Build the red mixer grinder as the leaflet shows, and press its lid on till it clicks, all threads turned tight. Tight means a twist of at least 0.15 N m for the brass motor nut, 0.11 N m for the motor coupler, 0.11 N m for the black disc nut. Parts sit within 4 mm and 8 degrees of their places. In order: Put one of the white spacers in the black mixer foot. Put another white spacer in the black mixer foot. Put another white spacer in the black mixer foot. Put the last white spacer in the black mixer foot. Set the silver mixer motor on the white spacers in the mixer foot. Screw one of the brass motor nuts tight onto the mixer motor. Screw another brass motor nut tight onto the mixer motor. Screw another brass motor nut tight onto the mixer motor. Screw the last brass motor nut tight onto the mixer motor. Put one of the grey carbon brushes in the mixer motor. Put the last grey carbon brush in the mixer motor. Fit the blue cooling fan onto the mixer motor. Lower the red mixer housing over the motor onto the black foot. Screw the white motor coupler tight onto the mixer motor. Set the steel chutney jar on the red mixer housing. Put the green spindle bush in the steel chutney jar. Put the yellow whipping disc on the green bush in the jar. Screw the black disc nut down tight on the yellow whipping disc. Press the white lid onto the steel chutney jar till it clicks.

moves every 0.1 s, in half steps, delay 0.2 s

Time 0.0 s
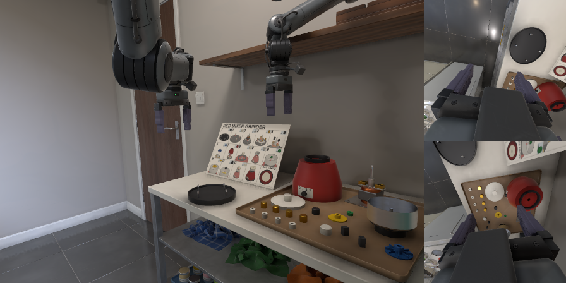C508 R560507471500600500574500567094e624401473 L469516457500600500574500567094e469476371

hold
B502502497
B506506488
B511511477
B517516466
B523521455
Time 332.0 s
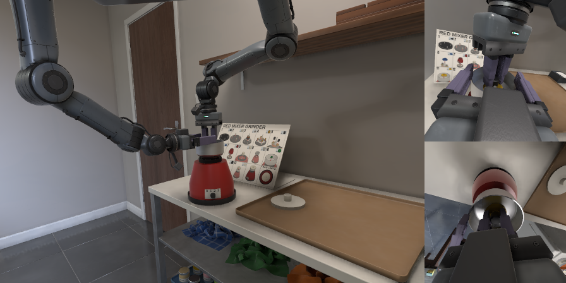C508 R497536491500600500594500465023e558448455 L495527490583499555555500417094e401479402

R496502499500500500510 L478490483
R498502500500500500509 L459488473
L446492465
L446496463
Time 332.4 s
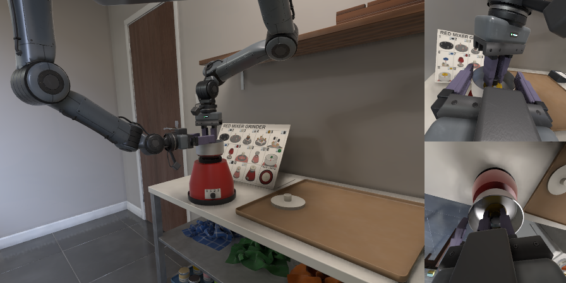C508 R497536491500600500594500465023e558448455 L493526488583500555555500417094e399479399

L455496470
R500500500 L476496485
hold
hold
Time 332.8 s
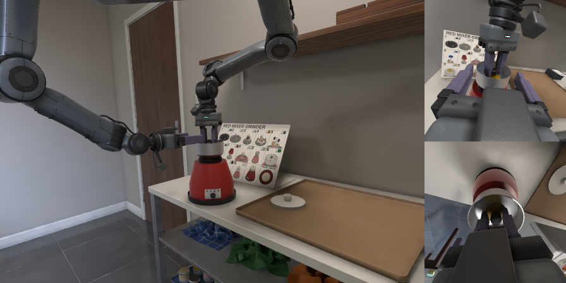C508 R497536491500600500594500465032e558448455 L482525481583500556556500417094e391477391

hold
hold
hold
R500470500e508480513 L478502483
R506442499500502500520e521458525 L454502468
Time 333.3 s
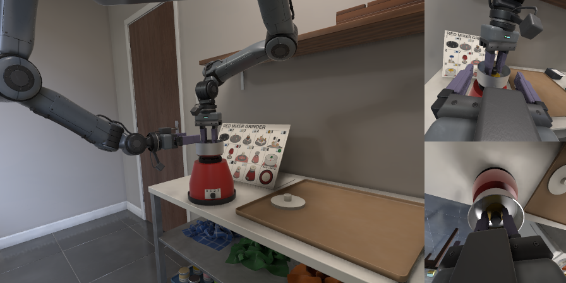C508 R497536491500600500594500465032e558448455 L481525480583500556556500417094e390477390

R532448490500510500500e544450516 L441502458
R562472474498518500500e565450496 L443500460
R585490465498524500500e578462470 L452500464
R591500463500528502500e579496436 L461498473
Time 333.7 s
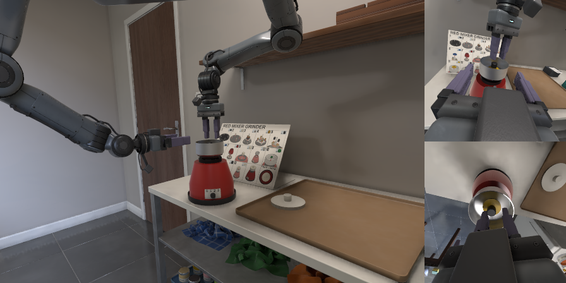C508 R501527489500600501592500461032e563441458 L471525474583500556556500417094e384475385

R594508462500530500500e575514415 L478500483
R594518460500528500500e565508418 L493500493
R587534467500526500500e554498428
R578552470500524500500e540498437
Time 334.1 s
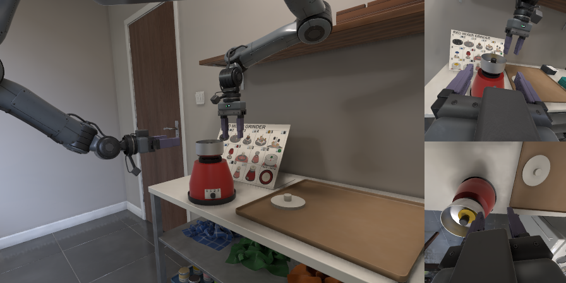C508 R521528480500600500582500442052e579439446 L464525468583500555555500417094e378472380

R570568473500522500500e527506443
R566576472500520500500
R562576474500518500500
R564576476500518500500
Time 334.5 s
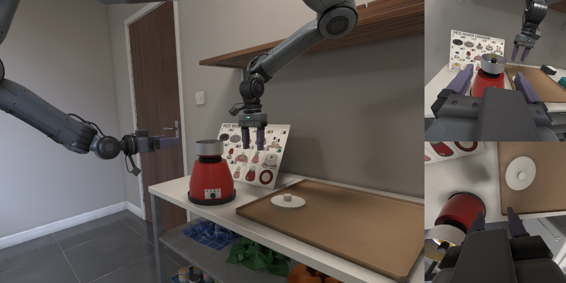C508 R538540474500600500570500428052e589439431 L464525468583500555555500417094e378472380

R562578476502518500500
R562578474502518500500
R562576474500518500500
R559572477500518500500
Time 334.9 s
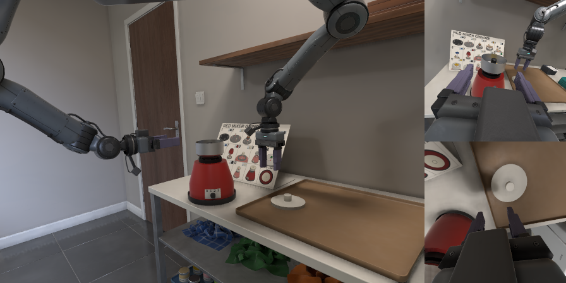C508 R552557468500600500559500419052e591441423 L464525469583500555555500417094e378472380

R545564482502514500500
R530552488502510500500e486518502
R515530494
hold
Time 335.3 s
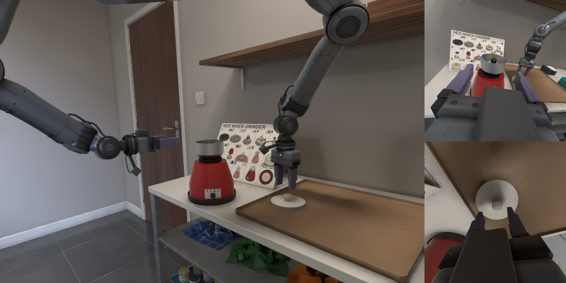C508 R564573463500600500549500413052e589446420 L465525468583500556556500417094e378472380

hold
hold
R500520500500500500496
R500540500
R496540498
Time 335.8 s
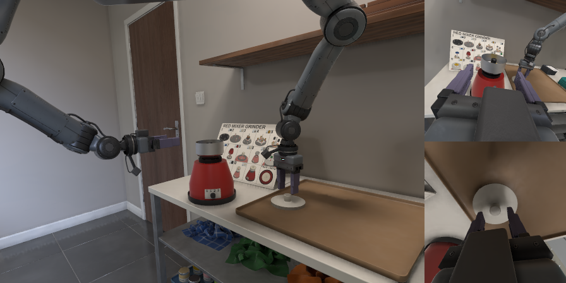C508 R565575463500600500548500412052e588447420 L464525469583500556556500417094e378472380

R498528500
R502516500
hold
R500500500
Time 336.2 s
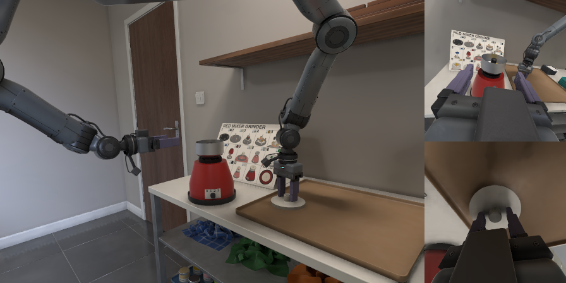C508 R565583463500600500548500412048e582452422 L464525469583500556556500417094e378472380

R500498500500500498473
hold
R500500500
hold
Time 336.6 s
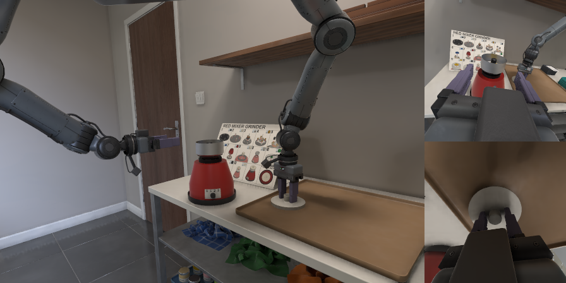C508 R565583463500600500548500412034e582452422 L464525469583500556556500417094e378472380

hold
R500500500500500500493
R500500500500500500504
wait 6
Re494512483
Re490522468
R500502498e488524466
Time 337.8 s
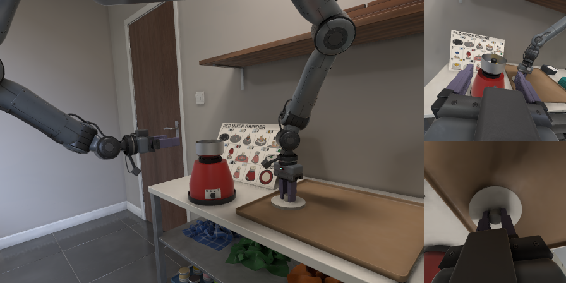C508 R565583463500600501548500412026e582452422 L464525469583500556556500417094e378472380

Re488522468
Re484522470 L500500500
Re482522469
Re480524469
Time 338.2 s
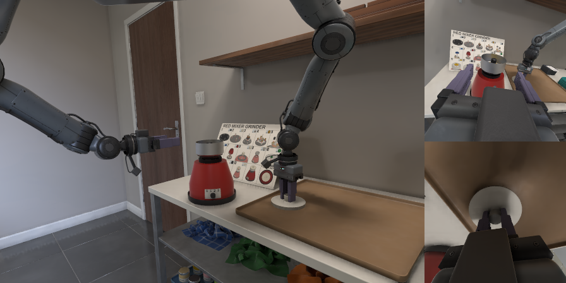C508 R565583463500600500548500412026e580457415 L465525469583500555555500417094e378472380

Re478524471
Re475522473
Re473524472
Re469524472
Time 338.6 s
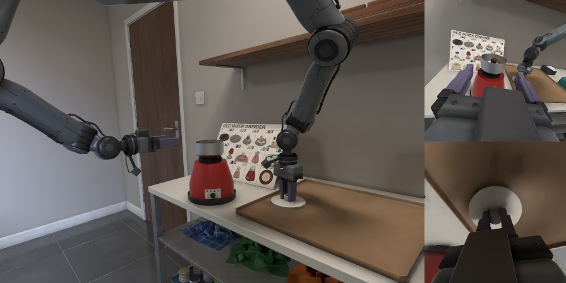C508 R565583463500600500548500412026e575462408 L465525468583500555555500417094e378472380

Re467524474
Re465522475
Re465522477
Re462522479
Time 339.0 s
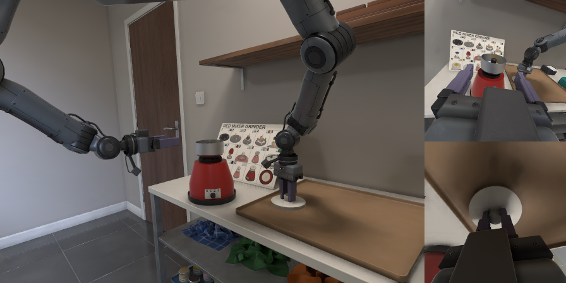C508 R565583463500600500548500412026e569466402 L464525468583500556556500417094e378472380

Re460522481
Re458520484
Re455518486
R498500502500500500500e455518488
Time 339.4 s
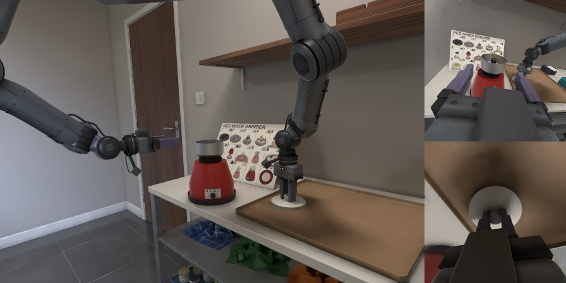C508 R565583463500600500548500412026e561471397 L465525468583500555555500417094e378472380

Re455516490
Re455514492
Re454512494
Re454512498
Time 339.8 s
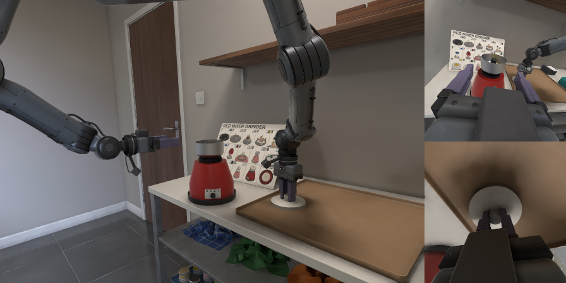C508 R565583463500600500548500412026e551475394 L465525469583500556556500417094e378472380

Re456510500
Re457510503
Re457508505
R500500500e459506509
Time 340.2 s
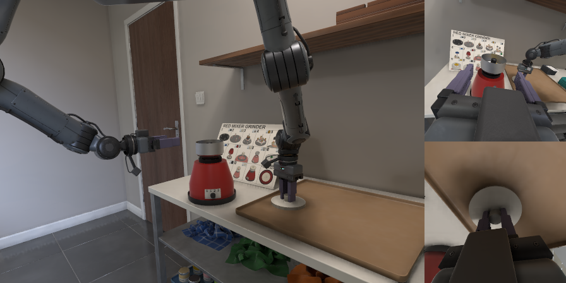C508 R565583463500600500548500412026e541477393 L464525468583500556556500417094e378472380

Re460504511
R500484500
R500462500
R490438503
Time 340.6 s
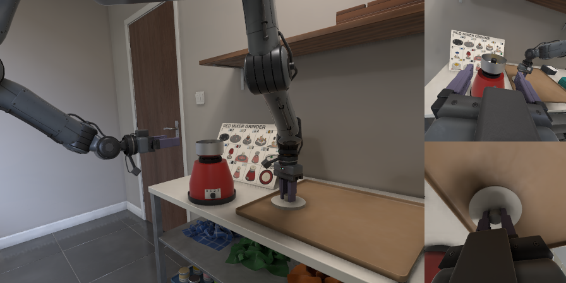C508 R565583463500600500548500412026e532479395 L464525468583500556556500417094e378472380

R470420512
R455412518
R447408521498498500500
R443406523498496500500
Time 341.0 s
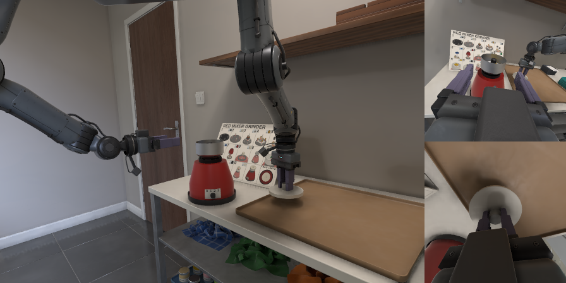C508 R562570464500600501548500412026e526479389 L465525468583500555555500417094e378472380

R443408523
R443410523500498502500
R442408525
R440410525500498500500
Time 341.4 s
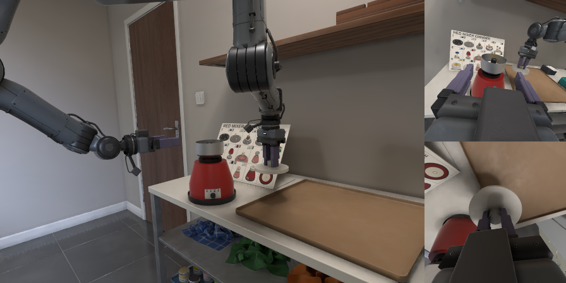C508 R550550469501600500550500413026e522478384 L464525468583500555555500417094e378472380

R438414526500496500500
R428428529
R417444534500496500500
R407464536500496500500
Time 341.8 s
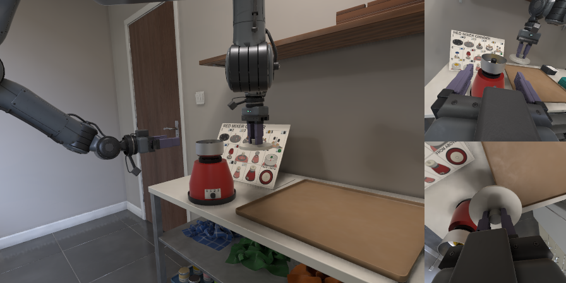C508 R537530474500600500551500414026e521478385 L465525468583500556556500417094e378472380

R402482540500496502500
R398490541500496502500
R398492541500496500500
R415500533500496500500
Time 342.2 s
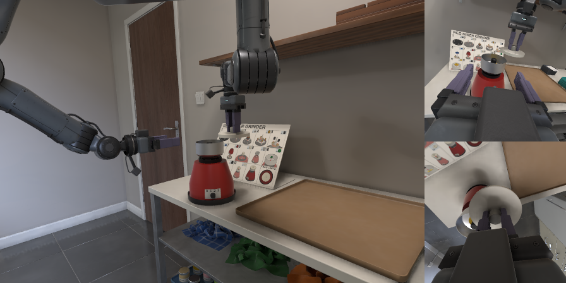C508 R517522482500600500554500416026e524479392 L465525468583500556556500417094e378472380

R436510524
R462510513
hold
hold
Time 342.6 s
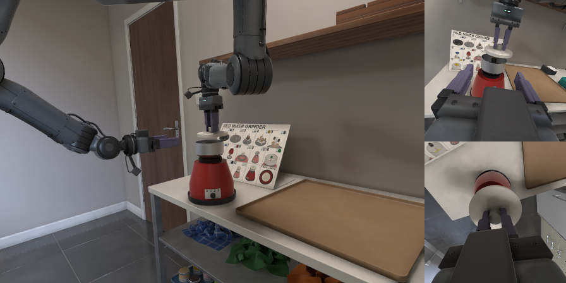C508 R498522489501600500556499417026e523479403 L464525469583500556556500417094e378472380

R500500500
hold
R500504500
R500512500
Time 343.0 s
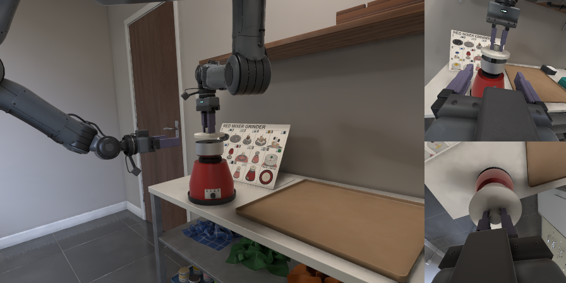C508 R497522490500600500556500417026e522479404 L465525468583500556556500417094e378472380

R500522500
R500524500
R500524500
R500522500
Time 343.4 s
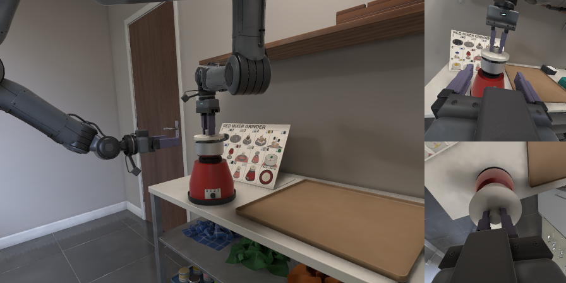C508 R496526490500600500556500417026e523479404 L464525468583500556556500417094e378472380

R500518500
R500510498
R500508498
hold
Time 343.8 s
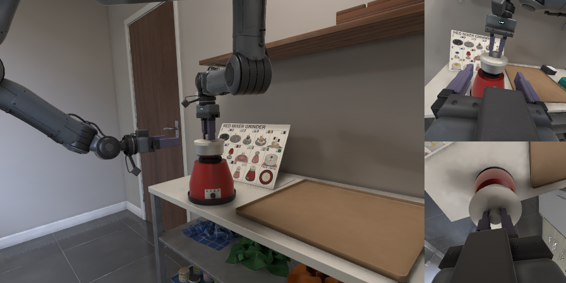C508 R496529490500600500556500417026e523479403 L465525469583500556556500417094e378472380

hold
R500514498
R500518498
R500524498
R500528498
R500530498
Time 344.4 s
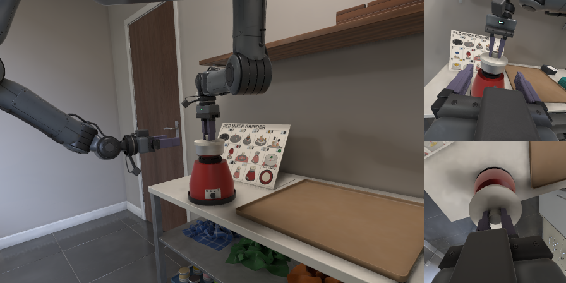C508 R496529490500600500556500417026e523479403 L465525468583500556556500417094e378472380

R500532498
R500534498
hold
hold
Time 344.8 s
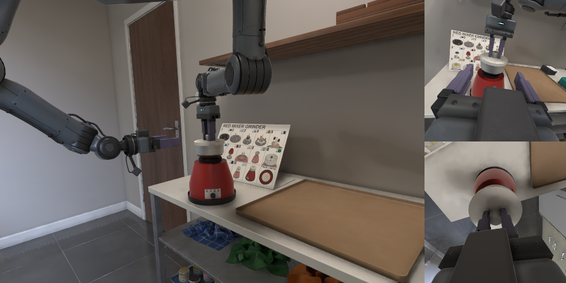C508 R496530490500600500556500417027e523479403 L465525469583500556556500417094e378472380

R500518498
R500504498
R500502498500500500500
hold
R500502500
R500502502
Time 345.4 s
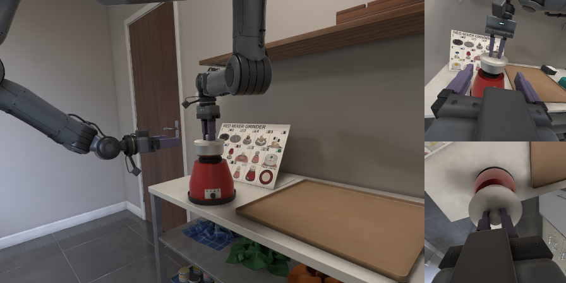C508 R497530490500600500556500417026e523479403 L465525469583500556556500417094e378472380

hold
R499502504500500500510
R499502504500500500508
hold
hold
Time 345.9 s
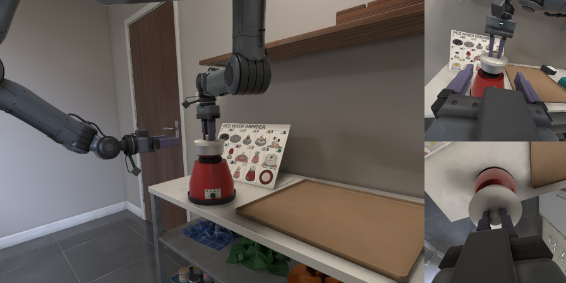C508 R496530490500600500556500417026e523479404 L464525468583500556556500417094e378472380

hold
hold
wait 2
R501472494
R504444482
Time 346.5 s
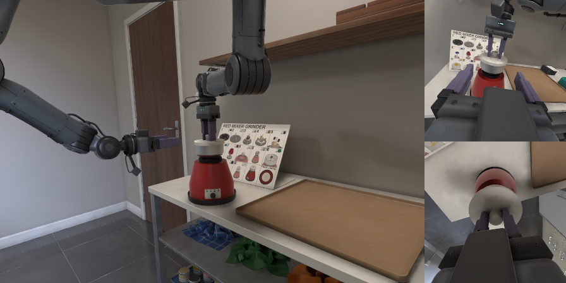C508 R496530491500600500556500417034e523479404 L464525468583500556556500417094e378472380

R516452452
R527476417e516500419
R531490397e521494400
R529494399e525488398
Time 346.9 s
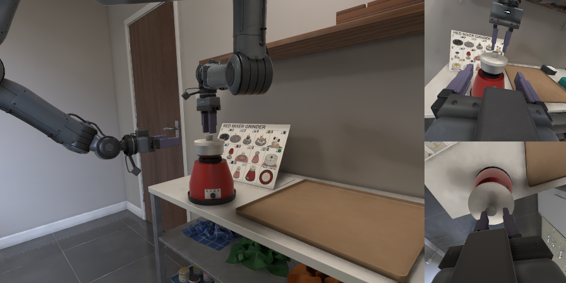C508 R498521486500600500556500417034e524479399 L464525469583500555555500417094e378472380

R527496413e524482410
R521496432
R511498463
R504500488
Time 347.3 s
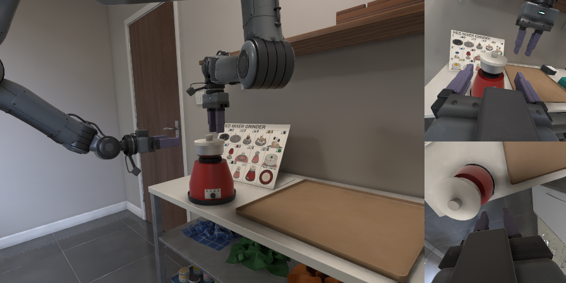C508 R505519463500600500556500417034e530476374 L465525468583500555555500417094e378472380

hold
hold
hold
R500500500
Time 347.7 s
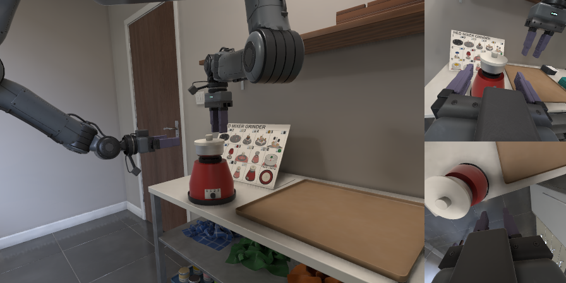C508 R506519460500600500556500417034e530475373 L464525469583500555555500417094e378472380

hold
hold
hold
hold
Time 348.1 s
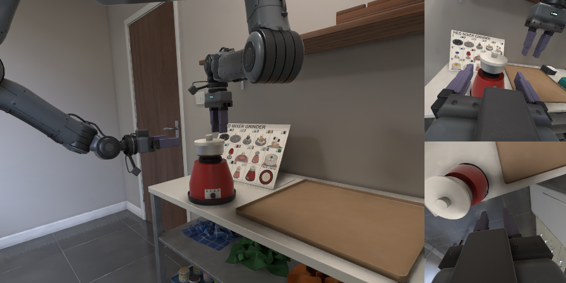C508 R506519460500600500556500417034e530475373 L464525468583500556556500417094e378472380

hold
hold
hold
hold
